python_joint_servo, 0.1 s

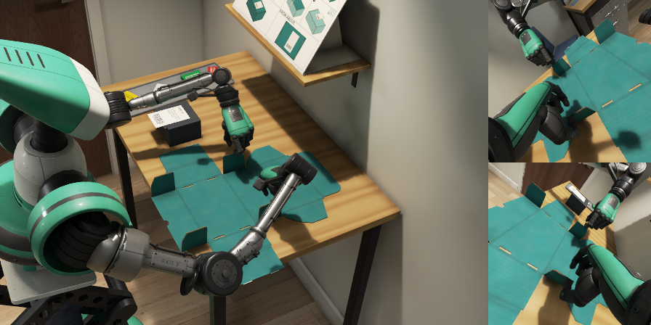R joints 64 23 -42 73 80 -87 -56, 566 -71 83, 0 1 -100, 0 100 1, 13, tips 17 26 106, 18 65 107, 6 43 74, -10 40 66, -22 39 59. L joints 60 29 -33 73 80 -93 -64, 568 156 82, 1 0 -100, 0 100 0, 13, tips 17 -26 106, 18 -65 107, 6 -43 73, -10 -40 66, -21 -39 59. Torso joints 224. Base. Camera -45 -1075 1255, 35 66 -66, 89 -45 2
right.servo_j([1.110, 0.398, -0.727, 1.278, 1.395, -1.515, -0.980])
right.gripper.move(0.013)
right.move_thumb(0.017, 0.026, 0.106)
right.move_index(0.018, 0.065, 0.107)
right.move_middle(0.006, 0.043, 0.074)
right.move_ring(-0.010, 0.040, 0.066)
right.move_little(-0.022, 0.039, 0.059)
left.servo_j([1.046, 0.500, -0.576, 1.279, 1.390, -1.624, -1.110])
left.gripper.move(0.013)
left.move_thumb(0.017, -0.026, 0.106)
left.move_index(0.018, -0.065, 0.107)
left.move_middle(0.006, -0.043, 0.073)
left.move_ring(-0.010, -0.040, 0.066)
left.move_little(-0.021, -0.039, 0.059)
torso.move(0.224)
base.move(0.000, 0.000, 0.000)

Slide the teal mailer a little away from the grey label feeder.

right.servo_j([1.094, 0.395, -0.731, 1.269, 1.388, -1.498, -0.996])
right.gripper.move(0.011)
right.move_thumb(0.017, 0.029, 0.106)
right.move_index(0.018, 0.063, 0.107)
right.move_middle(0.006, 0.043, 0.072)
right.move_ring(-0.010, 0.040, 0.065)
right.move_little(-0.021, 0.039, 0.059)
left.servo_j([1.031, 0.496, -0.579, 1.266, 1.383, -1.607, -1.128])
left.gripper.move(0.011)
left.move_thumb(0.017, -0.028, 0.106)
left.move_index(0.017, -0.064, 0.107)
left.move_middle(0.006, -0.044, 0.073)
left.move_ring(-0.010, -0.040, 0.065)
